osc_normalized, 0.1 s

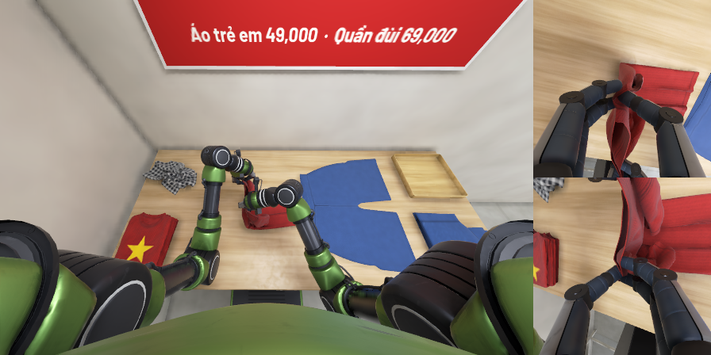R 390 74 1014, 23 34 -91, 21 -93 -30, 0, tips 0 -6 145, 12 5 147, -12 3 147. L 517 100 1007, 17 3 -99, 14 -99 0, 0, tips 0 3 140, 12 -8 145, -12 -6 144. Base. Head 0 57. Camera 103 1 1678, 54 0 -84, 0 -100 0

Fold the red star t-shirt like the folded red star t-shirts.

[0.001, -0.042, -0.002, 0.000, 0.000, 0.000, 1.00, 0.000, 0.000, 0.000, 0.000, 0.000, 0.000, 0.000, 0.000, 0.000, 0.002, -0.043, -0.002, 0.000, 0.000, 0.000, 1.00, 0.000, 0.000, 0.000, 0.000, 0.000, 0.000, 0.000, 0.000, 0.000, -0.003, 0.044, 0.000, 0.000, 0.000]
